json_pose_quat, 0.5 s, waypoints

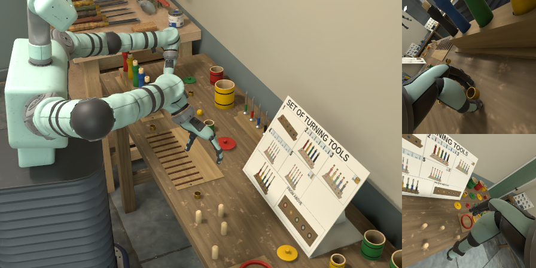R 463 -322 265, 0 0 -100, 78 -63 0, 81, tips 13 -10 103, 18 89 104, 3 90 105. L 476 482 13, 0 0 -100, 19 98 0, 34, tips 13 -16 104, 20 -63 105, 5 -63 105. Base. Camera 234 -1441 1146, 16 80 -58, 98 -20 0
{"right": {"position": [0.463, -0.322, 0.265], "rotation": [0.001, -0.903, -0.430, 0.000], "gripper": 0.081, "thumb": [0.013, -0.010, 0.103], "index": [0.018, 0.089, 0.104], "middle": [0.003, 0.090, 0.105]}, "left": {"position": [0.476, 0.482, 0.013], "rotation": [0.001, -0.096, -0.995, 0.000], "gripper": 0.034, "thumb": [0.013, -0.016, 0.104], "index": [0.020, -0.063, 0.105], "middle": [0.005, -0.063, 0.105]}, "base": [0.000, 0.000, 0.000]}

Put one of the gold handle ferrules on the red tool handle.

{"right": {"position": [0.463, -0.322, 0.266]}, "left": {"position": [0.476, 0.483, 0.012], "rotation": [0.000, -0.096, -0.995, -0.001], "gripper": 0.026, "thumb": [0.013, -0.020, 0.104], "index": [0.020, -0.059, 0.105], "middle": [0.005, -0.059, 0.105]}}
